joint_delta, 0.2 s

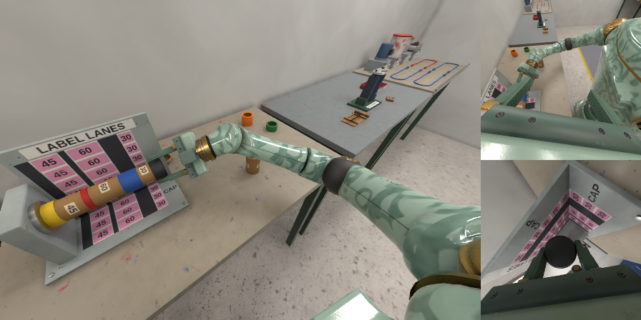R joints 67 29 -60 93 -86 47 67, 556 41 120, 13 95 -29, -63 -14 -77, 53. L joints 74 57 -6 131 -84 102 -46, 330 170 366, 11 -85 -52, -98 0 -21, 110. Torso joints 250. Base. Camera 180 -33 449, 67 -29 -69, -40 -92 0

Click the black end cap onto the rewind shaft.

R500501500501500500500489 L500500501500500500500500 B500500500
